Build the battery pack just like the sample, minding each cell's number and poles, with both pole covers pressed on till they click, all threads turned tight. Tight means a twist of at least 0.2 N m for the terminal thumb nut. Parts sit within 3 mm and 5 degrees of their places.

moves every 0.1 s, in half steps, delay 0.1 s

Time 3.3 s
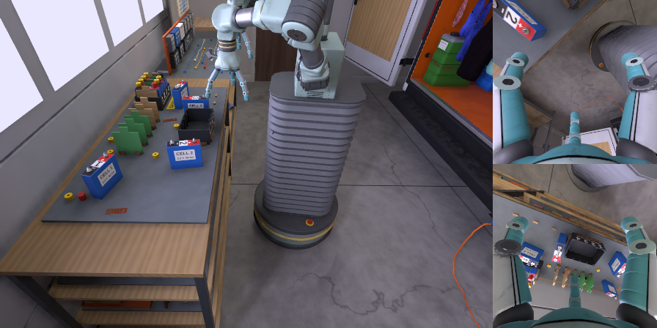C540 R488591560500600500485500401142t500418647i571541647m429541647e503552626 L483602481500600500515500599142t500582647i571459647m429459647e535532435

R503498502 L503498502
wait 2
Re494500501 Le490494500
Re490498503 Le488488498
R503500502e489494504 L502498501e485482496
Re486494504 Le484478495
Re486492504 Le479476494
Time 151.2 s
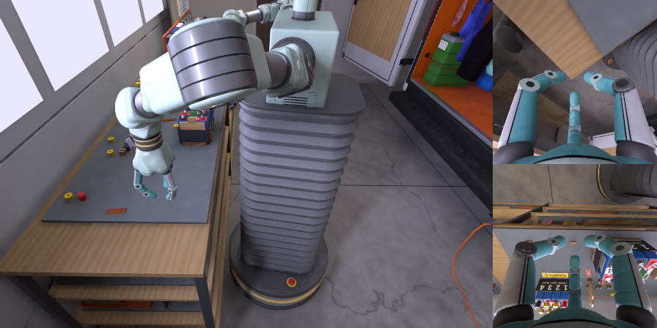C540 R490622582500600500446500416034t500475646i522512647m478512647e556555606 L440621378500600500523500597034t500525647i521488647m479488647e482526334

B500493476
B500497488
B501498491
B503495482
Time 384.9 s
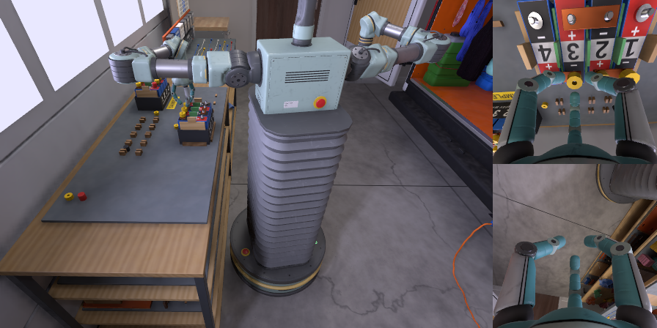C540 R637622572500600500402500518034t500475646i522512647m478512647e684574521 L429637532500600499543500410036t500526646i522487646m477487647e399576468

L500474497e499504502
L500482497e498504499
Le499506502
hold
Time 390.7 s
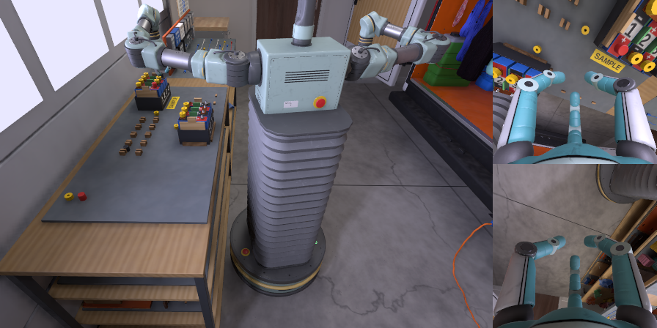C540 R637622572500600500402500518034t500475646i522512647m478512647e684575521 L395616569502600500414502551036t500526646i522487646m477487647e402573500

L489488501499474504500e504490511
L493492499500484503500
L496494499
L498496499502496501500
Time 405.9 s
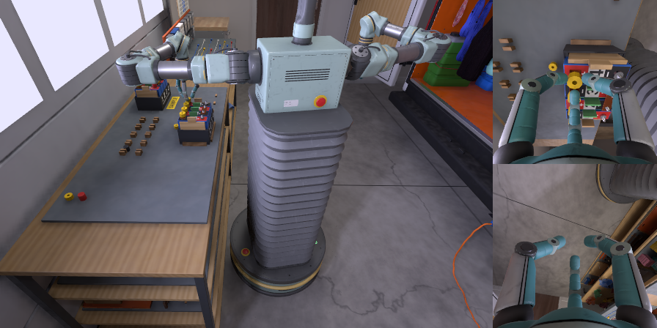C540 R637622572500600500402500518034t500475646i522512647m478512647e684574521 L430637543500600500566500575027t500521646i519489646m481489646e399583480

L501498498500340500500
L501498498500340500500
L501498498500340500500
L500498497500338500500
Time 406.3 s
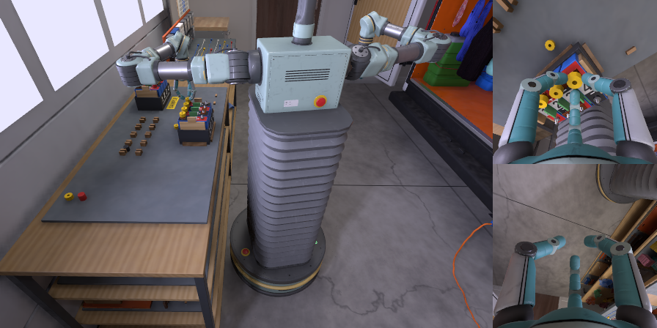C540 R637622572500600500402500518034t500475646i522512647m478512647e684574521 L430637543500600500496500600027t500521646i519489646m481489646e399584480

L500498497500338500500e501500506
L500498497500338500500
L501496498500340500500
L501498498500340500500
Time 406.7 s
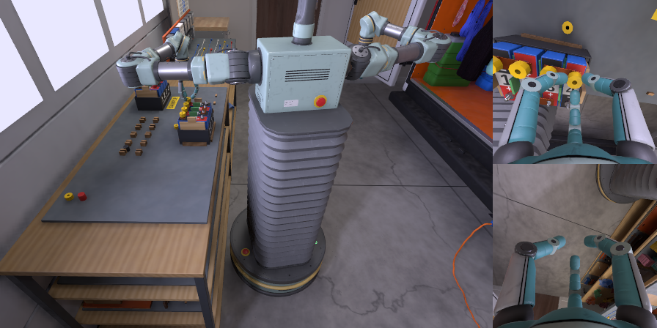C540 R637622572500600500402500518034t500475646i522512647m478512647e684574521 L429637543500600500420500561027t500521646i519489646m481489646e399584480

L501498498500340500500
L500498497500340500500
L500498497500338500500
L500498497500338500500
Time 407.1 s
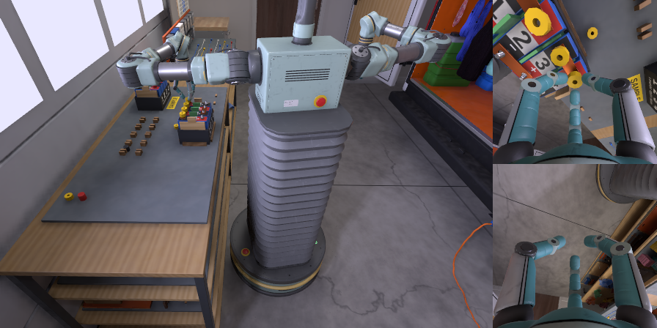C540 R637622572500600500402500518034t500475646i522512647m478512647e684574521 L430637543500600500402500479027t500521646i519489646m481489646e399585480

L500498497500338500500
L501502498500348500500
L501510498500362500500
L501512498500392500500
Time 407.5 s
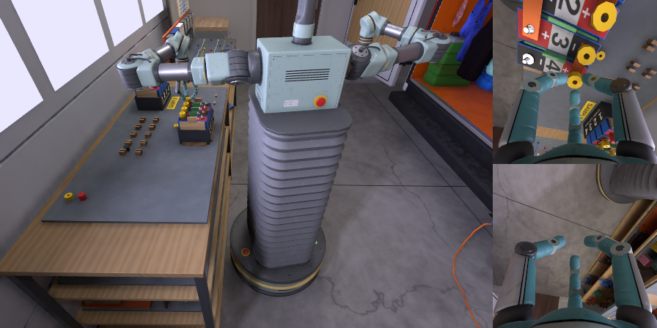C540 R637622572500600500402500518034t500475646i522512647m478512647e684574521 L430637543500600500460500408027t500521646i519489646m481489646e399586480

L500510497500434500500
L500504497500468500500
hold
hold
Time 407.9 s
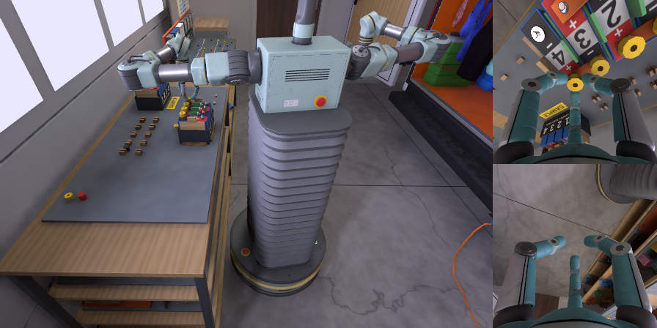C540 R637622572500600500402500518034t500475646i522512647m478512647e684574521 L430639543500600500489500401027t500521646i519489646m481489646e399587480

hold
Lt500497500i497501500m503502500
Lt500496500i497502500m504502500
hold
Lt500501500i499501500m500499500
Lt500497499i497502499m504503498
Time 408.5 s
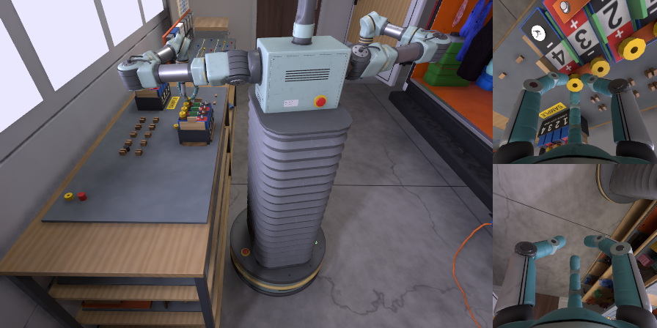C540 R637622572500600500402500518034t500475646i522512647m478512647e684574521 L430639543500600500489500401023t500519647i517490646m483490647e399587480

Lt500494497i492504496m509505495
L501498498500506500500t500492497i491505496m510506495
L500498497500534500500t500494498i493504497m508505497
L501496498500570500500i494504497
L500496497500608500500
L500498497500636500500m508504496
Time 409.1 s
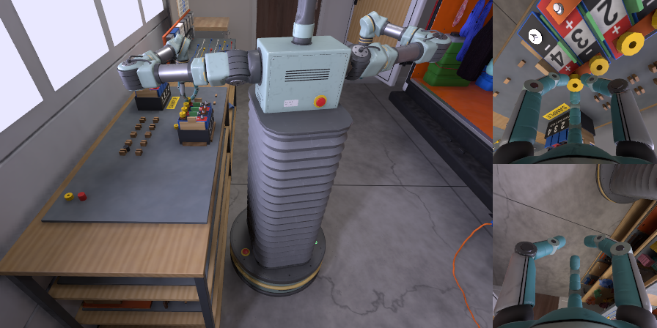C540 R637622572500600500402500518034t500475646i522512647m478512647e684574521 L430639543500600500468499405022t500519646i516490646m483491647e399587480

L500498497501650498500
L500498497500658500500
L500498497500660500500t500494497i494505497m509504496
L501498498500662500500t500493497i493506496m510505496
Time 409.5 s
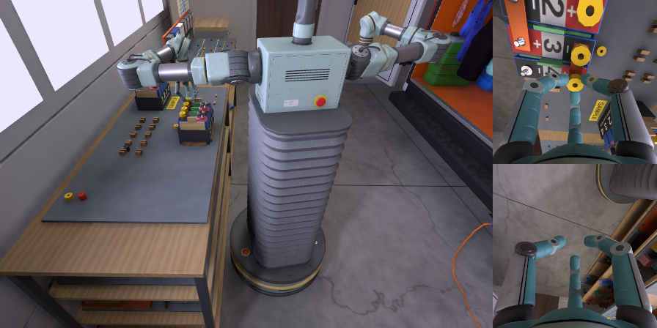C540 R637622572500600500402500518034t500475646i522512647m478512647e684574521 L430639543500600500410500457022t500519647i516490646m483491646e399586480

L501498498500662500500t500492496i491507495m511506495
L501498498500662500500
L500498497500660500500
L500496497500660500500
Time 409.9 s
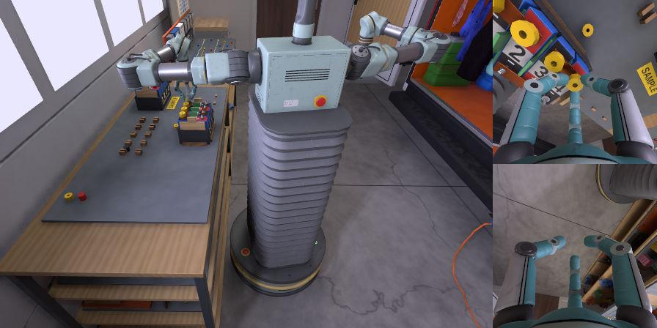C540 R637622572500600500402500518034t500475646i522512647m478512647e684574521 L430639543500600500409500541021t500518646i516490646m484491646e399585480

L500496497500660500500
L501498498500662500500
L501498498500662500500
L501498498500662500500
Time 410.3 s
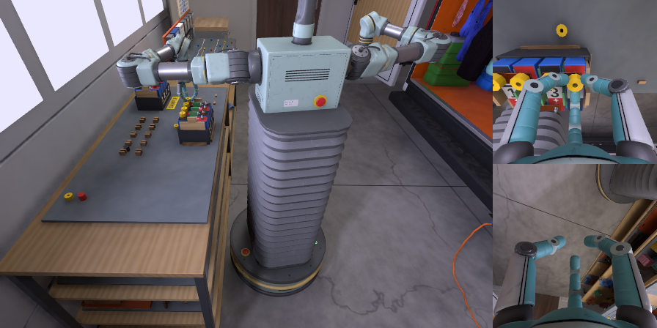C540 R637622572500600500402500518034t500475646i522512647m478512647e684574521 L430639543500600500473500596021t500518646i516490646m484491646e399584480

L501498498500662500500
L501496498500662500500
L501496498501662498500
L501496498500662500500
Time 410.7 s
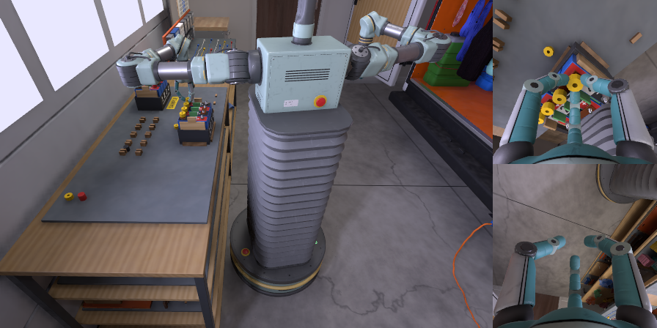C540 R637622572500600500402500518034t500475646i522512647m478512647e684574521 L430639543500600500557500582021t500518646i516490646m484491646e399584480

L501496498500662500500
L501498498500662500500
L501498498500660500500
L501496498500660500500i492508496
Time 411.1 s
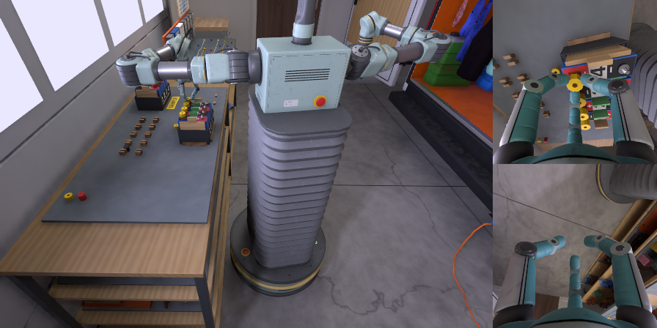C540 R637622572500600500402500518034t500475646i522512647m478512647e684574521 L430639543500600500600500509021t500518646i515490646m484491646e399583480

L501496498500660500500
L501498498500660500500
L501498498500648500500
L501498498500628500500
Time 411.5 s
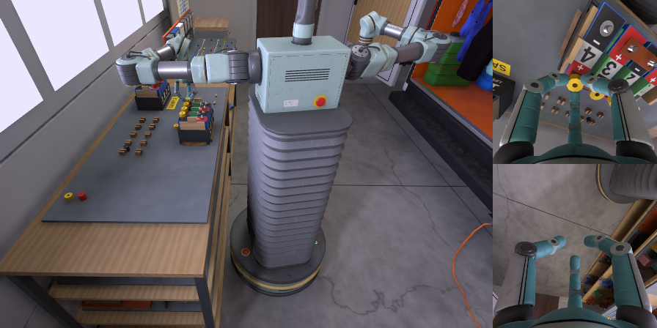C540 R637622572500600500402500518034t500475646i522512647m478512647e684574521 L430639543500600500572500430021t500518646i516491646m484491646e399583480

L501496498500588500500
Lt500495498i495505497m507504497
hold
hold
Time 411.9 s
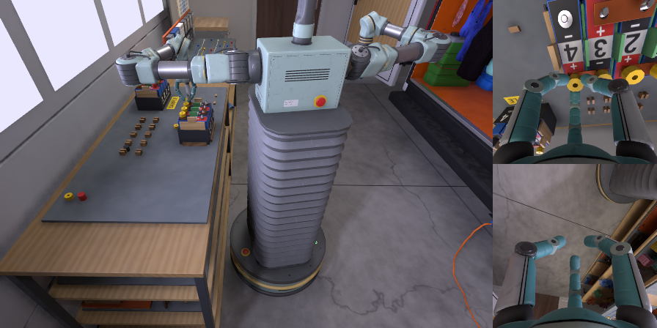C540 R637622572500600500402500518034t500475646i522512647m478512647e684574521 L430639543500600500532500405021t500519646i516491646m483491646e399583480

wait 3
Lt500497499i498503499m504502499
Lt500499500i499500500m501500500
Lt500502500i501499500m499499500
Li501499500
L500494497500498500500
L500486497500494500500
L500484497500474500500
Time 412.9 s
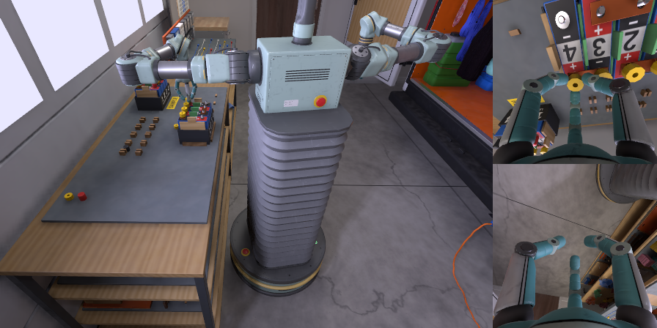C540 R637622572500600500402500518034t500475646i522512647m478512647e684574521 L430639543500600500531500405026t500521646i517489647m482490647e399583480

L500486497500442500500t500499500
L501492498500406500500e498494503
L501496498500376500500t500499500i501500500m499500500
L501498498500356500500t500501500
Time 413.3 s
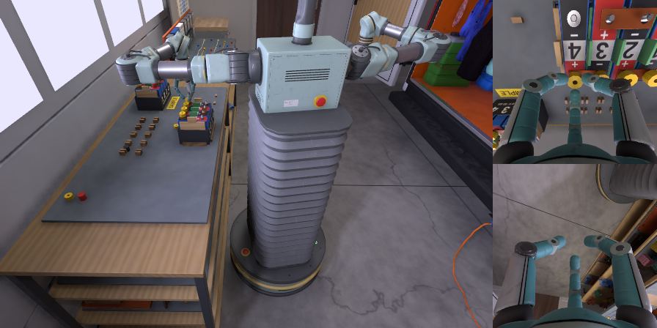C540 R637622572500600500402500518034t500475646i522512647m478512647e684573521 L430637543500600500560500420025t500520646i517489647m482490647e399582480

L500498497500346500500
L500498497500342500500i501500500m500499500
L500498497500340500500
L500498497500340500500
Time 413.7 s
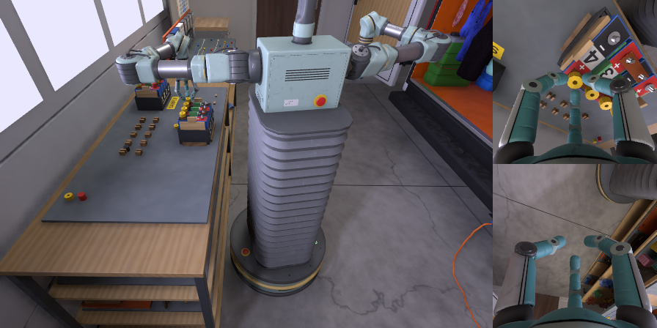C540 R637622572500600500402500518034t500475646i522512647m478512647e684573521 L430637543500600500599500489027t500521646i518489647m481490647e399582480

L501498498500340500500
L501498498502340501500
L501498498502340501500
L500498497500340500500
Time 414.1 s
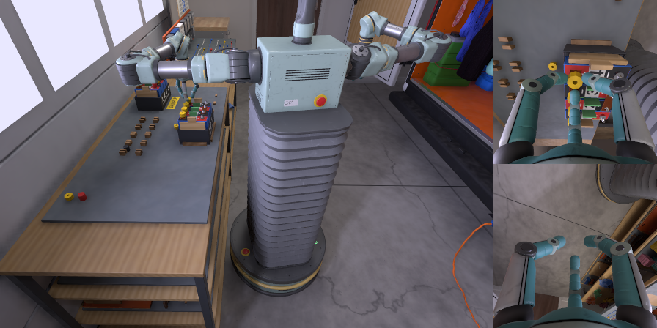C540 R637622572500600500402500518034t500475646i522512647m478512647e684573521 L430637543500600500572500569027t500521646i518489647m481489647e399583480

L500498497500338500500
L500498497500338500500
L501498498500340500500
L501498498500340500500
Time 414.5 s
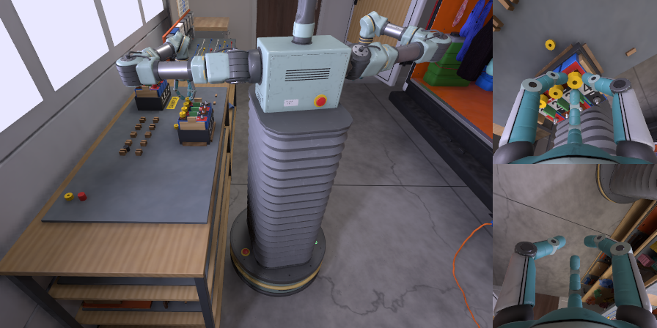C540 R637622572500600500402500518034t500475646i522512647m478512647e684573521 L429637543500600500493500600027t500521646i518489647m481489647e399584480

L501498498500340500500
L500498497502340501500
L500498497500340500500e499500502
L500498497500340500500
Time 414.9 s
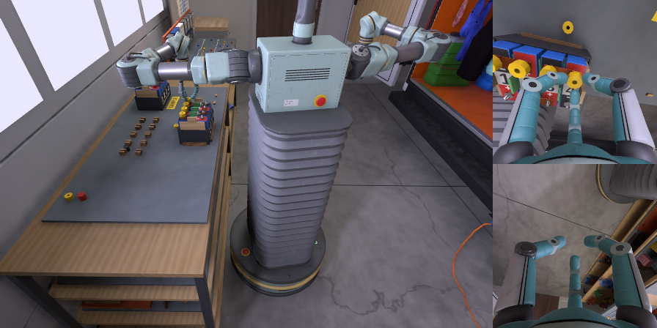C540 R637622572500600500402500518034t500475646i522512647m478512647e684573521 L430637543500600500420500560027t500521646i518489647m481489647e399585480

L500498497500338500500
L501498498500338500500
L501498498500340500500
L501498498500340500500
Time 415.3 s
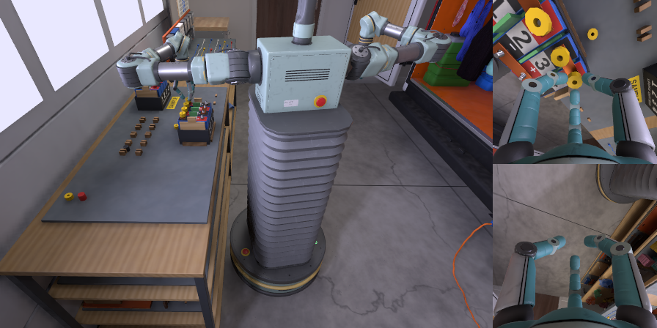C540 R637622572500600500402500518034t500475646i522512647m478512647e684574521 L430637543500600500403500477027t500521646i518489647m481489647e399585480

L500498497500340500500
L500502497500346500500
L500508497500360500500
L500512497500392500500
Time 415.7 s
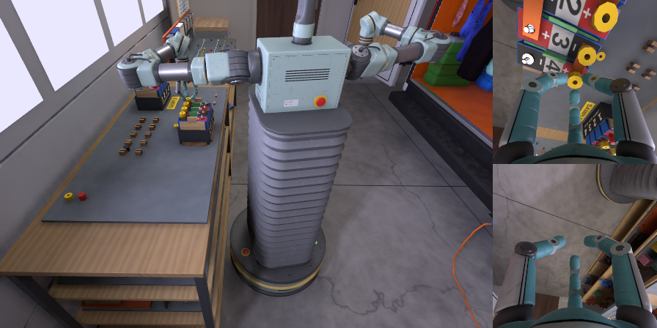C540 R637622572500600500402500518034t500475646i522512647m478512647e684574521 L430637543500600500454500411027t500521646i518489647m481489647e399586480

L501510498500434500500
hold
L501500498
hold
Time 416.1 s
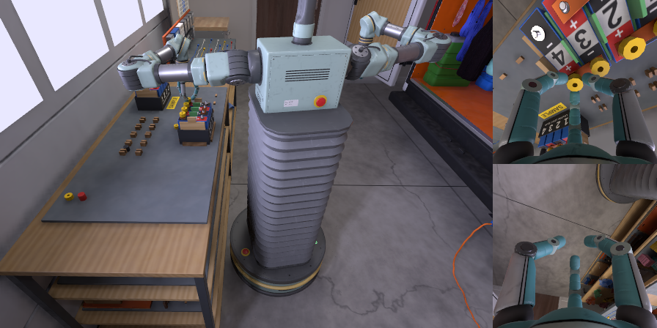C540 R637622572500600500402500518034t500475646i522512647m478512647e684574521 L430639543500600500490500401027t500522646i518489647m481489647e399587480

hold
Lt500496500i496502500m504503500
Lt500495500m505503500
Lt500498500i496502500
Li498501499m503502498
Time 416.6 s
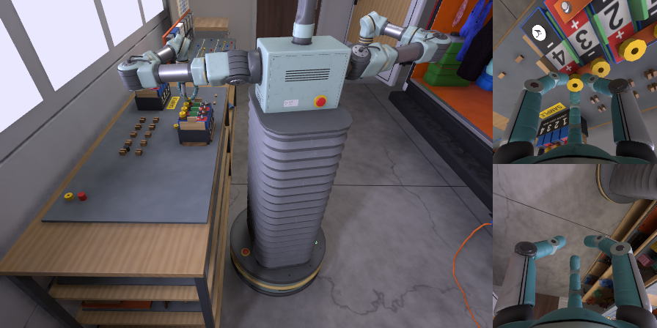C540 R637622572500600500402500518034t500475646i522512647m478512647e684574521 L430639543500600500490500401023t500520647i516491647m484491647e399587480

Lt500495498i494504497m507504496
Lt500491496i490506494m510506494
L500498497502506501500t500490496i489506494m512507494
L500498497502534501500
L500498497502570501500
L500498497500608500500
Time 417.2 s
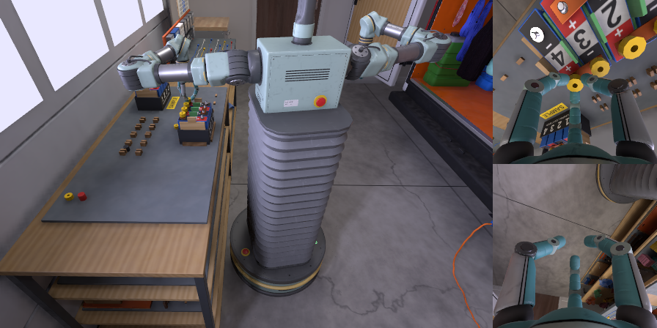C540 R637622572500600500402500518034t500475646i522512647m478512647e684574521 L430639543500600500476500403021t500519647i515491646m484491647e399587480

L500498497500636500500
L498498499500650500500
L500498500500658500500
L501496498500660500500
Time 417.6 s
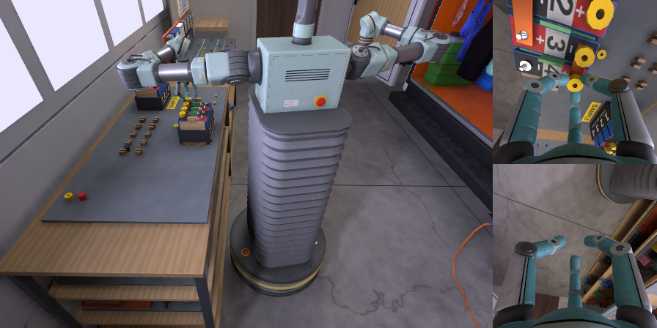C540 R637622572500600500402500518034t500475646i522512647m478512647e684574521 L430639543500600500416500446021t500519647i515491646m484491647e399586480

L501498498500662500500
L501498498500662500500
L501498498500662500500
L501498498500662500500
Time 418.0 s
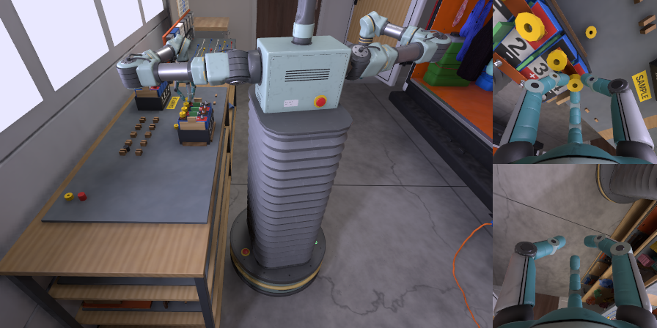C540 R637622572500600500402500518034t500475646i522512647m478512647e684574521 L430639543500600500408500540021t500519647i515491646m484491647e399585480

L501498498500662500500i491507495m512506494
L501498498500662500500
L501498498500662500500
L501498498500662500500
